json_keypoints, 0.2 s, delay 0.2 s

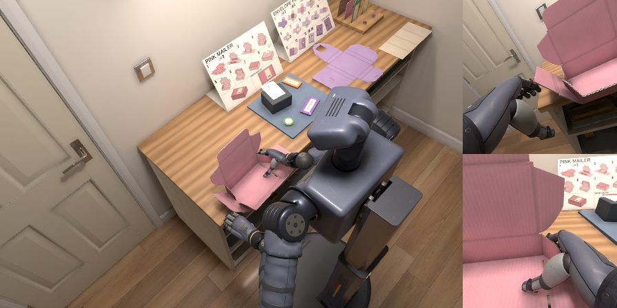R 449 -51 843, 36 59 -73, 93 -33 18, 84, tips 20 -3 125, 21 96 126, 4 96 125, -12 97 122, -27 97 106. L 301 225 883, 47 -11 -87, -88 -16 -45, 80, tips 15 1 124, 21 -94 125, 4 -94 126, -13 -95 122, -27 -95 107. Base. Camera -182 535 2184, 48 -33 -82, -68 -73 -11
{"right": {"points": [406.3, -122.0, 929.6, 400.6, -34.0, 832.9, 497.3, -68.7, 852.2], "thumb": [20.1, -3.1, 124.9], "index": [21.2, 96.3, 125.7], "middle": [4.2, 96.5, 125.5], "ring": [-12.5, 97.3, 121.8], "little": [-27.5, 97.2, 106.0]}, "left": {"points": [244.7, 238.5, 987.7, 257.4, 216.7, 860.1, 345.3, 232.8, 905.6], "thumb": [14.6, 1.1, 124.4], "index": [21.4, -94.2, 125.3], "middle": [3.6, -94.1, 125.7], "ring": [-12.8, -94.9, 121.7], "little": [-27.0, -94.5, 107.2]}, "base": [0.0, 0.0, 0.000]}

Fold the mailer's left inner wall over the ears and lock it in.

{"right": {"points": [403.9, -122.1, 918.0, 406.9, -40.5, 819.4, 489.2, -68.7, 838.9], "thumb": [-8.8, 0.8, 121.1], "index": [22.9, 92.7, 126.3], "middle": [4.2, 95.9, 125.5], "little": [-27.4, 97.5, 106.3]}, "left": {"points": [230.3, 177.7, 990.2, 270.7, 170.8, 866.8, 343.4, 198.6, 929.6], "thumb": [14.7, 1.0, 124.4], "index": [21.4, -94.3, 125.3], "middle": [3.6, -93.6, 125.6], "ring": [-12.7, -95.1, 121.7], "little": [-27.3, -95.7, 107.0]}}
